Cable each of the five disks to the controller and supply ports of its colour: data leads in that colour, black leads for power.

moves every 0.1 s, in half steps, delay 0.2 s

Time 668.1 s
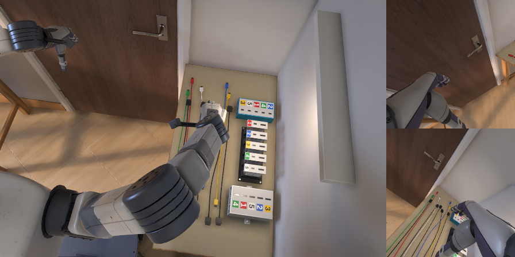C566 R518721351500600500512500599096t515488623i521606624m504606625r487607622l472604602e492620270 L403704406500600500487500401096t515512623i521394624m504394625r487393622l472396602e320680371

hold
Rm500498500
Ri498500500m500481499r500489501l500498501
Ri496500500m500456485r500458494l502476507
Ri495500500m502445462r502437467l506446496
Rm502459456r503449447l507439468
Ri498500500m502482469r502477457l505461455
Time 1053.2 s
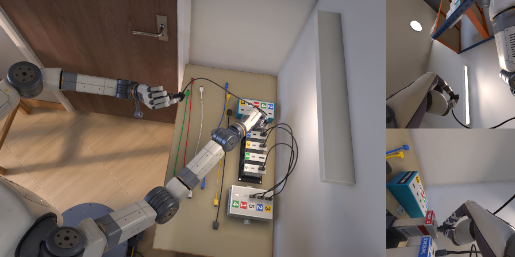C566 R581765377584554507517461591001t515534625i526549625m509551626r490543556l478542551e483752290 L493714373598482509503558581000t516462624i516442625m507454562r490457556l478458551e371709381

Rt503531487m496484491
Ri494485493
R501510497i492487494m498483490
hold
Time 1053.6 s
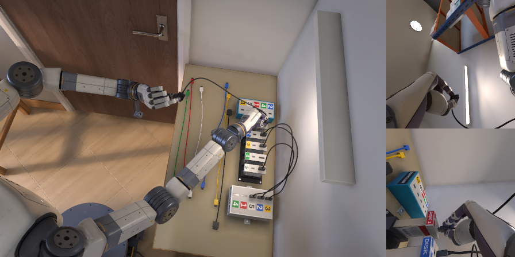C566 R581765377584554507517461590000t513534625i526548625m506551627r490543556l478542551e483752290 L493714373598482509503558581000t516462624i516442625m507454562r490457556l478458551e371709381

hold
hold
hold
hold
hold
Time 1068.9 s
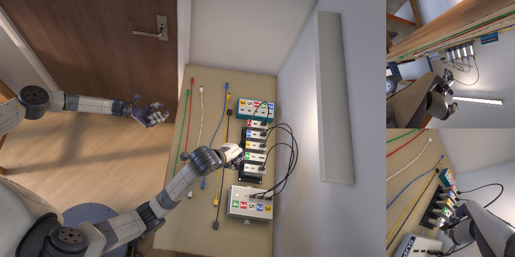C566 R548756325542585468543512590003t513535624i524552626m504555625r490543556l478542551e473765281 L479758383566425502440448561010t515471624i516435625m506456574r490460566l479461559e364737376

R504500488496504506500
R500500496499502503500
hold
hold
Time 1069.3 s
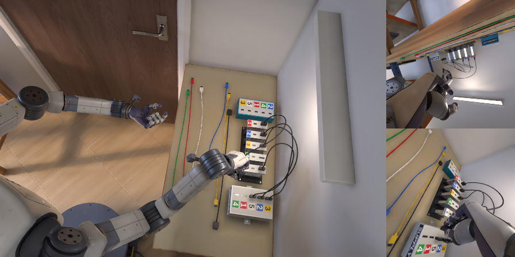C566 R549757320533587464547518586003t513535624i524552626m504555625r490543556l478542551e475764281 L478759383566425502440448561010t515471624i516435625m506456574r490460566l479461559e364738376

hold
hold
hold
R510508492507498506500
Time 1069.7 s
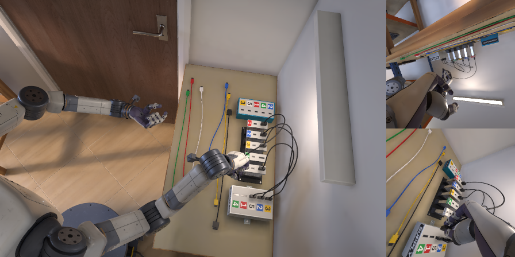C566 R549757320533587464547518587003t513535624i524552626m504555625r490543556l478542551e475764281 L478759383566425502440448561010t515471624i516435625m506456574r490460566l479461559e364738376

R520516479515494511500
R530526467522492517500
R536532460528488521500
R540540454532488526500e514494486
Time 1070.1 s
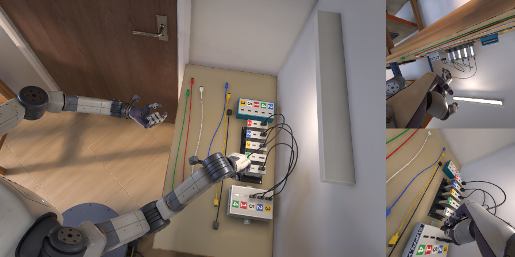C566 R551759317530591470544515589003t513535624i524552626m504555625r490543556l478542551e476764279 L478759384566425502440448561010t515471624i516435625m506456574r490460566l479461559e364738376

R540546454534488526500
R536548460528490523500
R529546469522490517500
R518538480514494509500
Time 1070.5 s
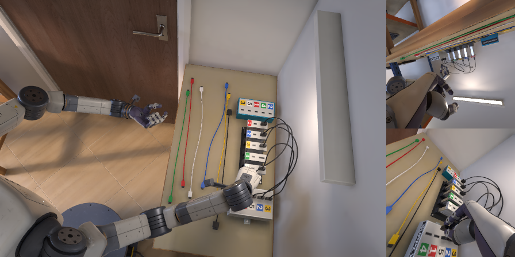C566 R558768309515599493535501594003t513535624i524552626m504555625r490543556l478542551e480763276 L478759383566425502440448561010t515471624i516435625m506456574r490460566l479461559e364738376

R509532490508498505500
R503518497
hold
hold
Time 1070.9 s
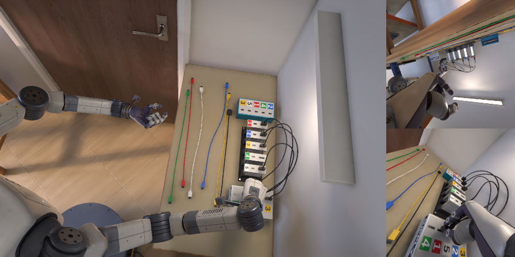C566 R561775306508600503532495595003t513535624i524552626m504555625r490543556l478542551e480763274 L478759383566425502440448561010t515471624i516435625m506456574r490460566l479461559e364738376

hold
hold
Re500498511
Re498496522
hold
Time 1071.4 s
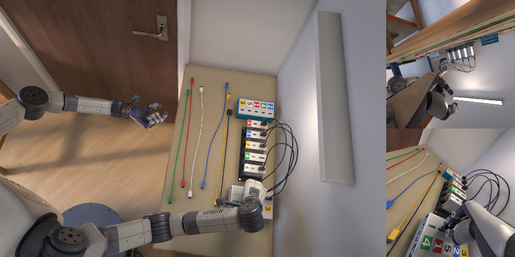C566 R561776306508600503532495595003t513535624i524552626m504555625r490543556l478542551e480763274 L478759383566425502440448561010t515471624i516435625m506456574r490460566l479461559e364738376

hold
hold
hold
R498500501499494498500
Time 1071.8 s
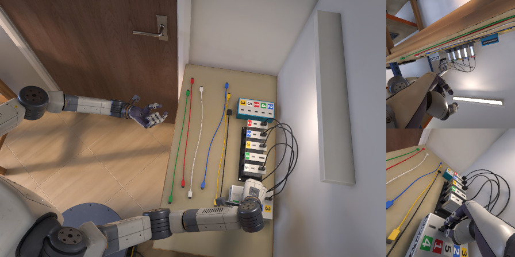C566 R561775306508600503532495595003t513535624i524552626m504555625r490543556l478542551e480762276 L478759383566425502440448561010t515471624i516435625m506456574r490460566l479461559e364738376

R496500501499490498500
R496498501499486496500
R496498500499486496500e504496500
R496498500499488496500
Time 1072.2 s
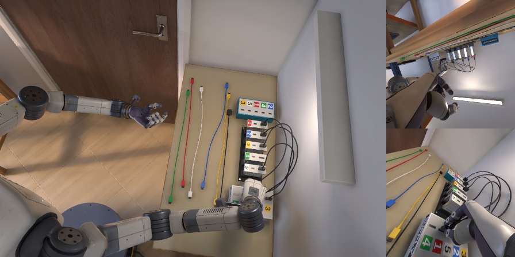C566 R561775306509600503526495596003t513535624i524552626m504555625r490543556l478542551e481762276 L478759383566425502440448561010t515471624i516435625m506456574r490460566l479461559e364738376

R498498501499490498500
hold
R500500500
hold
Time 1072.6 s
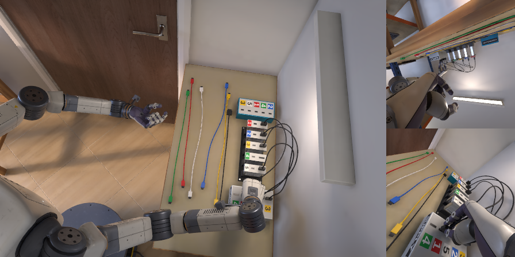C566 R560775306511599503519495598003t513535624i524552626m504555625r490543556l478542551e481762275 L478759383566425502440448561010t515471624i516435625m506456574r490460566l479461559e364738376

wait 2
R502502499501510502500
R502502499504518505500
R502502499504516505500
R502502499
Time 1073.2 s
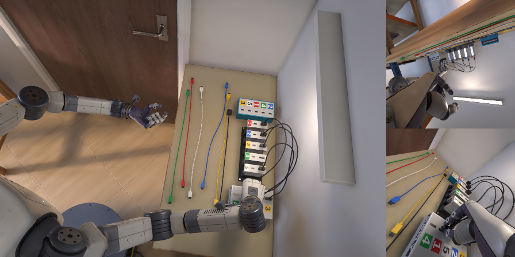C566 R560775306510599503523495597003t513535624i524552626m504555625r490543556l478542551e480762276 L478759383566425502440448561010t515471624i516435625m506456574r490460566l479461559e364738376

R502504499
R500506500
R500506500
R500506500
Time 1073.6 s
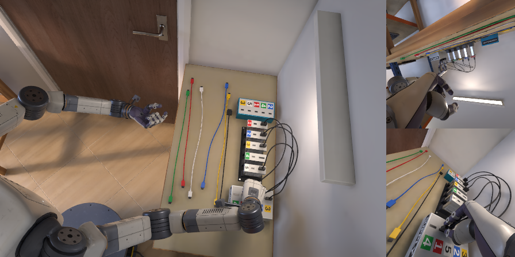C566 R561776306508600504528494596003t513535624i524552626m504555625r490543556l478542551e480762276 L478759383566425502440448561010t515471624i516435625m506456574r490460566l479461559e364738376

R500506500
R500510500
R500512500
R500514500
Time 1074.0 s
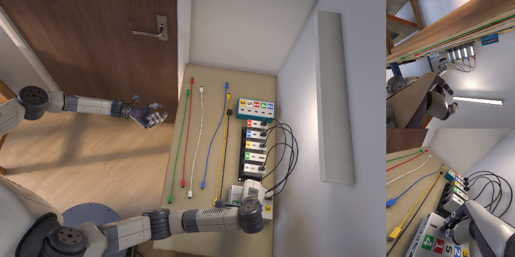C566 R561777306509600504528494596003t513535624i524552626m504555625r490543556l478542551e480763276 L478759383566425502440448561010t515471624i516435625m506456574r490460566l479461559e364738376

R500514500
hold
hold
hold
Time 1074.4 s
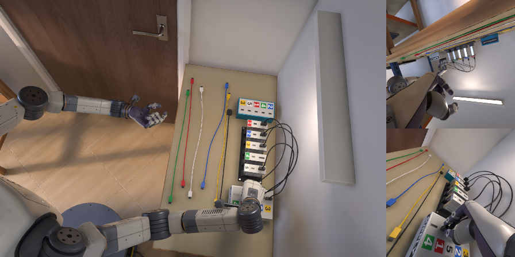C566 R560777306509600504528494596003t513535624i524552626m504555625r490543556l478542551e479763276 L478759383566425502440448561010t515471624i516435625m506456574r490460566l479461559e364738376

hold
R502514499t507540479i493478489m500482490
Rt508542477i493477488m500481489
R501516497m499480489
R499518498t508542477
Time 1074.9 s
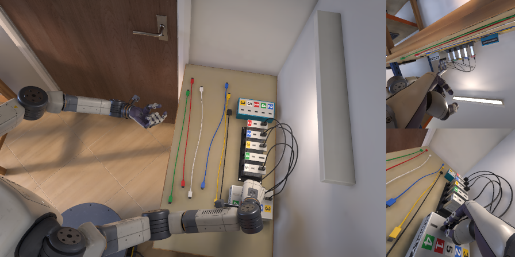C566 R561777306509600504528494596002t513536624i525551626m507555625r490543556l478542551e480763276 L478759383566425502440448561010t515471624i516435625m506456574r490460566l479461559e364738376

R501528497
R502538495498500501500
R502548493
R502558493
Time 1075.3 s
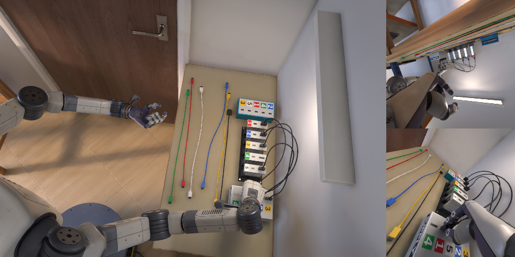C566 R561777306510599505528493596002t513536624i525551626m507555625r490543556l478542551e479763275 L477759383566425502439449561010t515471624i516435625m506456574r490460566l479461559e364738376

R503564492
R503564490
R505566490
R505560492
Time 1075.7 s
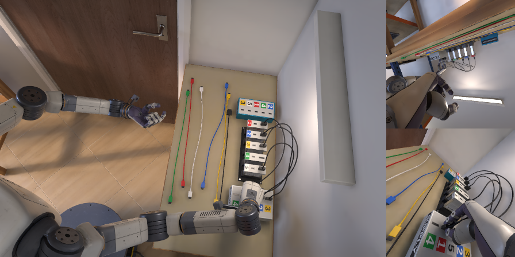C566 R561780305512599505528492596002t512538624i525553626m507556625r490543556l478542551e478764275 L477759384566425502439449561010t515471624i516435625m506456574r490460566l479461559e364738376

R504542494
R503528497
R504516499e498498507
R502506499
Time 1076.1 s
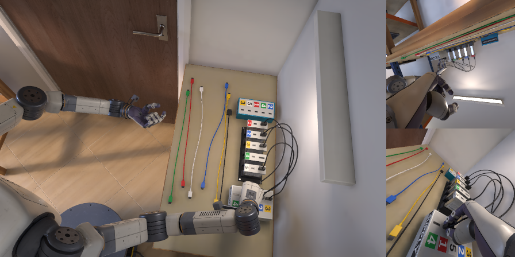C566 R560780306511599505528492596001t511538623i525553626m507556625r490543555l478542551e478764275 L477759383566425502439449561010t515471624i516435625m506456574r490460566l479461559e364738376

R502502499
R502500499
R502500499
hold
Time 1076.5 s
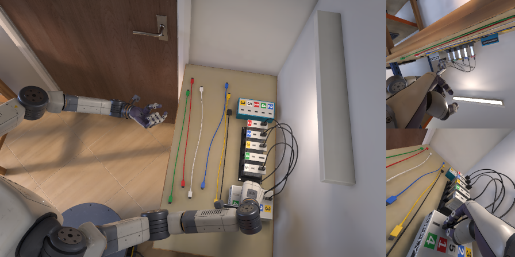C566 R561780306509600504528494596002t511537624i525553626m507556625r490543556l478542551e478764276 L478759383566425502440448561010t515471624i516435625m506456574r490460566l479461559e364738376

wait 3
R502498499
hold
R502500499
R502502499t509540478i492476488
Rt507530486i495484493m498486492r500499502l500499501
Rt505509497i499499498m499499498r500498506l501499503
Rt504494500i499510499m499508500r500499506l501498507
Rt503491500i497512499m498509500r500498508l501499505
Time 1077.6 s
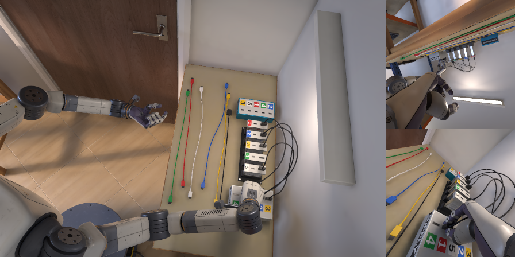C566 R561780306509600503528494596003t512537624i527553626m509557625r490542558l478541552e479764276 L478759383566425502440448561010t515471624i516435625m506456574r490460566l479461559e364738376

Rt503490501i498513499m498508500r500499507
Rt501494501i499506500m499503500r500499505l500500502
Rt500499500i500501500r500500504
R496500501t499501500l500500502
